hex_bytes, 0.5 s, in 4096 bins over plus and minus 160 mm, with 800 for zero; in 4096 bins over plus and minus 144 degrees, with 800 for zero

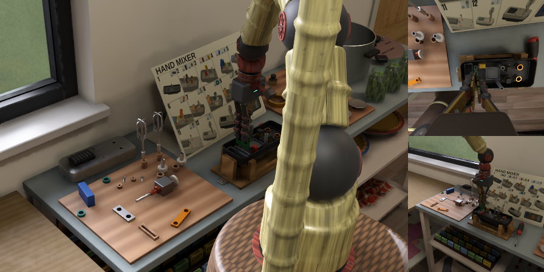R 156 897 1393, 0 100 0, 72 0 70, 3. Base. Camera 1038, 2 55 84, 100 -5 0

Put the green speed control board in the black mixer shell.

7FB7FE82E800800800FFB800800800
